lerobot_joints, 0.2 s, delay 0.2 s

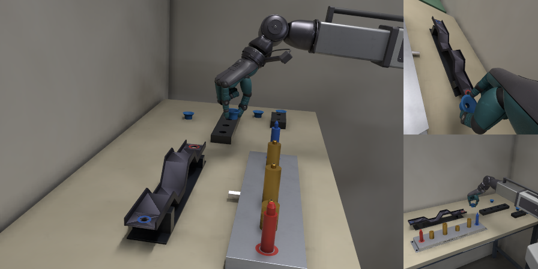R joints -32 95 149 19 -62 -32, 626 435 944, 1 0 -100, 50 87 0, 6, tips 15 26 121, 17 61 122, 7 32 70, -8 29 64, -17 31 57. Torso joints 593. Base. Camera 122 1294 1214, 54 -78 -32, -81 -58 4
{"j1.pos": -31.7, "j2.pos": 94.7, "j3.pos": 149.2, "j4.pos": 18.9, "j5.pos": -62.1, "j6.pos": -32.3, "grip.pos": 7, "thumb_x.pos": 15.0, "thumb_y.pos": 25.7, "thumb_z.pos": 121.4, "index_x.pos": 16.6, "index_y.pos": 61.4, "index_z.pos": 122.1, "middle_x.pos": 6.9, "middle_y.pos": 32.3, "middle_z.pos": 69.7, "ring_x.pos": -8.1, "ring_y.pos": 28.9, "ring_z.pos": 64.2, "little_x.pos": -17.2, "little_y.pos": 31.1, "little_z.pos": 56.8, "t1.pos": 593.1, "forward.pos": 0.0, "left.pos": 0.0, "turn_left.pos": 0.0}

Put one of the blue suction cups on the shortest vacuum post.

{"j1.pos": -40.8, "j2.pos": 94.8, "j3.pos": 115.8, "j4.pos": 13.6, "j5.pos": -59.4, "j6.pos": -22.3, "grip.pos": 0, "thumb_x.pos": 19.0, "thumb_y.pos": 43.7, "thumb_z.pos": 116.4, "index_x.pos": 18.6, "index_y.pos": 46.7, "index_z.pos": 117.7, "middle_x.pos": 6.9, "middle_y.pos": 32.4, "middle_z.pos": 69.7, "ring_x.pos": -8.6, "ring_y.pos": 29.3, "ring_z.pos": 62.8, "little_x.pos": -16.5, "little_y.pos": 31.1, "little_z.pos": 57.5, "t1.pos": 593.1, "forward.pos": 0.0, "left.pos": 0.0, "turn_left.pos": 0.0}
